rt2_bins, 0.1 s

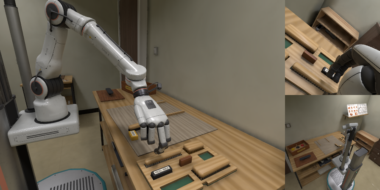R 459 -444 87, 0 -2 -100, 6 -100 2, 39, tips 21 36 177, 33 96 178, 9 96 178, -14 57 94, -30 56 84. Base. Camera 206 -870 440, 40 87 -29, 91 -41 1

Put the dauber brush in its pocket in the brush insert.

0 131 146 130 130 127 129 182 128 128 128 128 128 128 128 128 128 128 128 128 128 128 128 128 128 128
